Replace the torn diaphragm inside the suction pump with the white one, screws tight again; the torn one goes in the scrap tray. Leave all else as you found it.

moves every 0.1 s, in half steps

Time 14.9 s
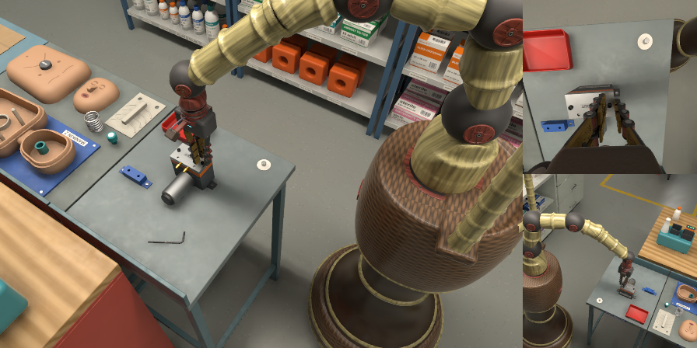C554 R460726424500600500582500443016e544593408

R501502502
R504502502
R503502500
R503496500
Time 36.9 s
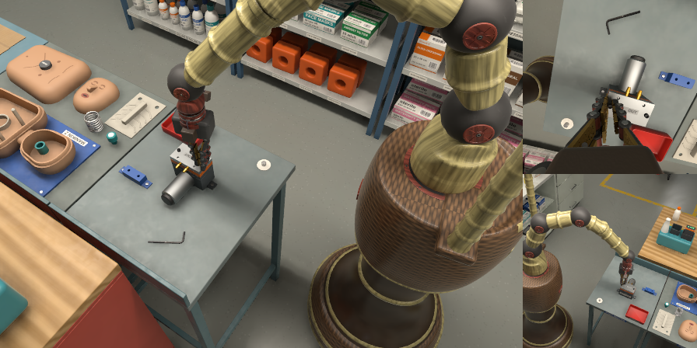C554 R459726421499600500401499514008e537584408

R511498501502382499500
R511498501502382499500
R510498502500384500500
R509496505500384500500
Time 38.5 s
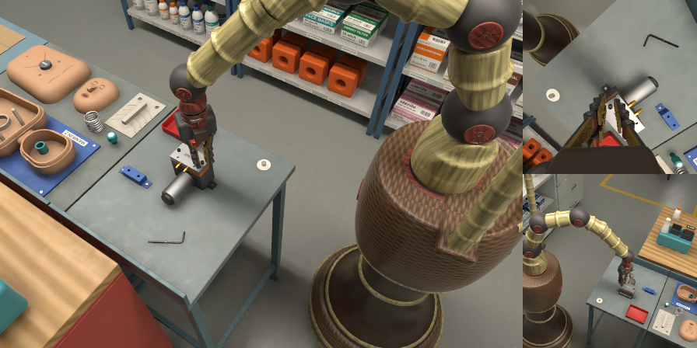C554 R460726421500600500403500475016e538585408

R496496501499616498500
R497496503500616500500
R497496503500618500500
R498496504500618500500
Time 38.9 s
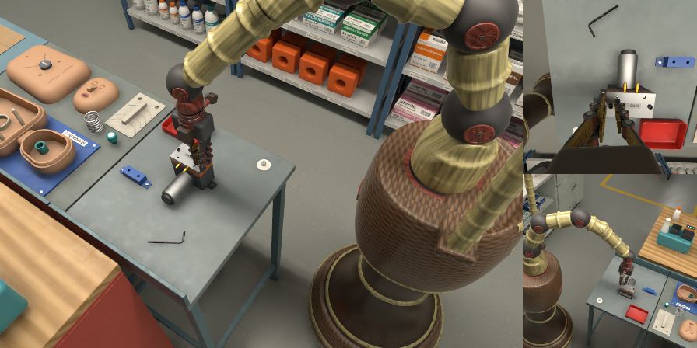C554 R459726421500600500419500558016e537585408

R498496504500616500500
R499496506500616500500
R501496507500616500500
R502496509498616501500
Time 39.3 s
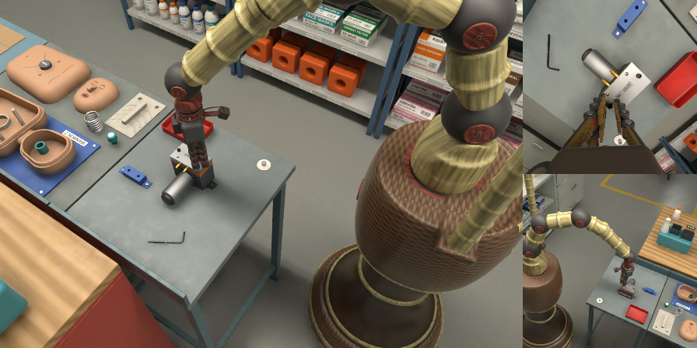C554 R458726422500600500492500600016e536586409

R503498507498618501500
R505498506500618500500
R507496505500616500500
R507496505500616500500
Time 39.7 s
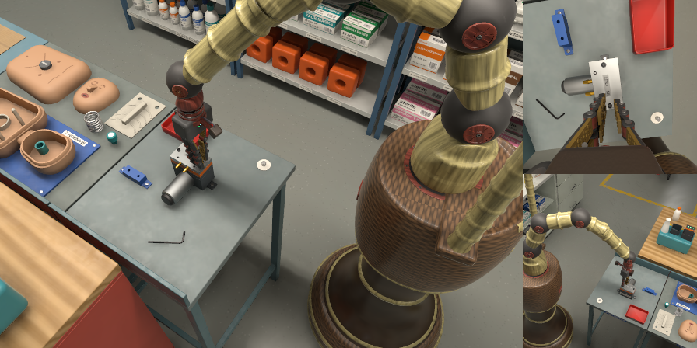C554 R459726424500600500571500570016e536585409

R507496505500616500500
R508496504500616500500
R508496501498618501500
R510496500498618501500
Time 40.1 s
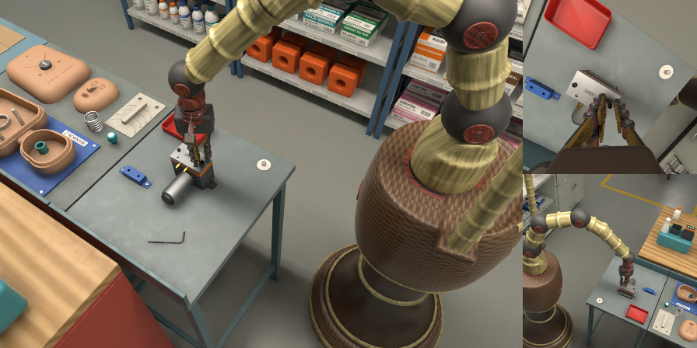C554 R460726424500600500599500490016e537585410

R510498500500616500491
R509498498500616500500
R507496497500608500500
R506496498500568500500
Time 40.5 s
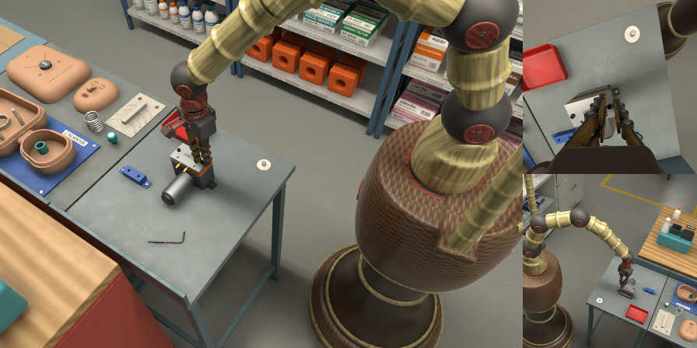C554 R461726424500600500562500422012e537584409

R503496500498526501500
Re503524500
Re502524499
R503496500500498500497
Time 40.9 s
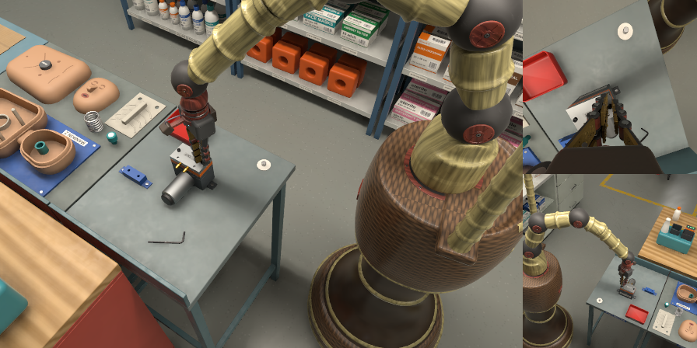C554 R461726424500600500558500418008e539585409

hold
hold
R501496502500454500500
R500496503500408500500
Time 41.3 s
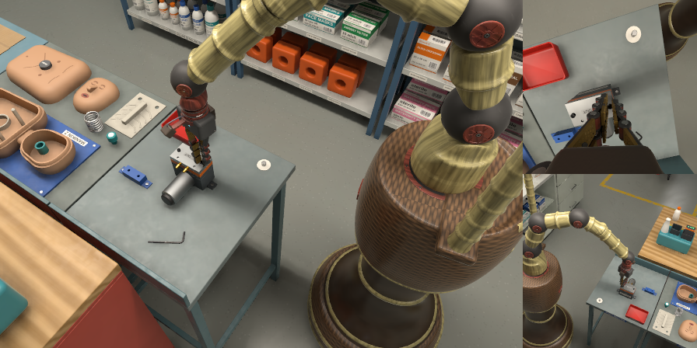C554 R461726424500600500568500427008e538585409

R497496503500388500500
R498496501500386500500
R497496500501386502500
R499496498500386500500
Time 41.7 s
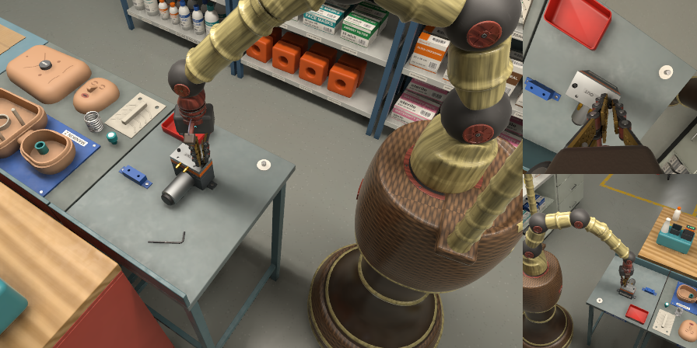C554 R459726424500600500600500501008e538586409

R497496497500386500500
R499496496500386500500
R501496494500388500500
R501496494500388500500
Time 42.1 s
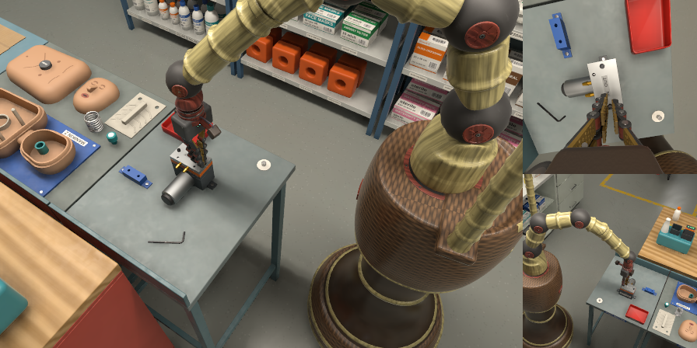C554 R458726424500600500559500581008e537586409

R502496493500386500500
R505496493500386500500
R505496493499386498500
R508496494499386498500
